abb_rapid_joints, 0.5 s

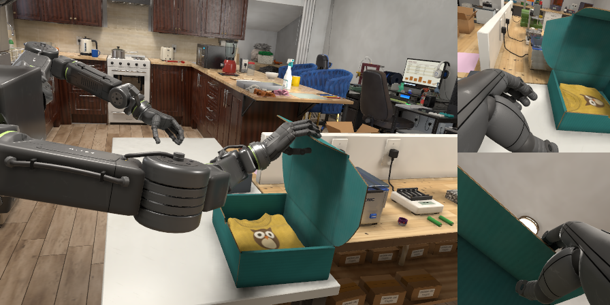R joints 84 19 -99 81 -36 -73 113, 715 -36 1092, 98 -3 -19, 19 0 98, 32, tips 13 20 105, 18 64 105, 4 64 105, -10 62 102, -23 63 92. L joints 41 105 -53 134 82 -15 72, 430 273 1002, 20 -74 -64, -97 -26 0, 59, tips 12 -4 105, 18 -75 106, 3 -75 105, -11 -75 102, -23 -76 91. Torso joints 673. Base. Camera 310 -720 1302, 28 91 -31, 96 -27 9
T_ROB_R: MoveAbsJ [83.9,19.4,-99.4,81.5,-36.3,-73.4,113.0], vmax, fine, tool0;
T_ROB_R: g_MoveTo 31.5;
T_ROB_R: Set_thumb [12.8,20.3,104.6];
T_ROB_R: Set_index [17.8,64.4,104.8];
T_ROB_R: Set_middle [3.8,64.3,104.6];
T_ROB_R: Set_ring [-10.5,61.6,102.0];
T_ROB_R: Set_little [-23.3,62.6,91.5];
T_ROB_L: MoveAbsJ [40.7,104.9,-52.9,133.9,82.3,-15.2,72.2], vmax, fine, tool0;
T_ROB_L: g_MoveTo 58.7;
T_ROB_L: Set_thumb [12.1,-3.7,104.8];
T_ROB_L: Set_index [17.8,-74.9,105.6];
T_ROB_L: Set_middle [3.4,-75.1,105.3];
T_ROB_L: Set_ring [-10.6,-75.5,102.3];
T_ROB_L: Set_little [-22.9,-76.5,91.2];
Set_torso [672.8];
Set_base [0.0,0.0,0.0];

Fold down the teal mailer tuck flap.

T_ROB_R: MoveAbsJ [82.6,21.0,-94.8,84.6,-33.9,-71.5,107.8], vmax, fine, tool0;
T_ROB_R: g_MoveTo 51.4;
T_ROB_R: Set_thumb [12.7,7.5,104.4];
T_ROB_R: Set_index [17.5,72.0,105.5];
T_ROB_R: Set_middle [3.8,71.7,104.8];
T_ROB_R: Set_ring [-10.5,71.3,102.0];
T_ROB_R: Set_little [-22.4,75.9,90.7];
T_ROB_L: MoveAbsJ [40.7,104.9,-52.9,133.9,82.4,-15.3,72.1], vmax, fine, tool0;
T_ROB_L: g_MoveTo 58.9;
T_ROB_L: Set_thumb [12.1,-3.8,104.8];
T_ROB_L: Set_index [17.7,-75.0,105.6];
T_ROB_L: Set_middle [3.4,-75.2,105.3];
T_ROB_L: Set_ring [-10.5,-74.8,102.3];
T_ROB_L: Set_little [-22.9,-77.2,91.3];
Set_base [0.1,0.1,0.0];
